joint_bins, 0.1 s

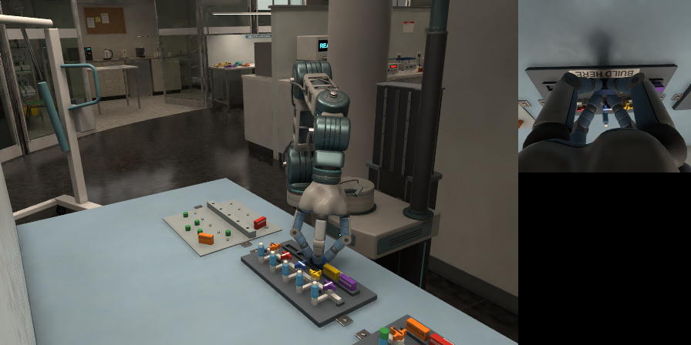R joints 13 -77 9 104 13 59 6, 429 295 46, 16 7 -98, 67 73 16, 18, tips 0 -19 157, 19 0 157, 0 18 157, -19 0 157. Torso joints 497. Base. Camera 928 916 502, -47 -82 -32, -86 51 -3

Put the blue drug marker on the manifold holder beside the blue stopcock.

125 137 134 119 117 139 131 6 128 128 128 128 128 128 128 128 128 128 128 128 128 128 128 128
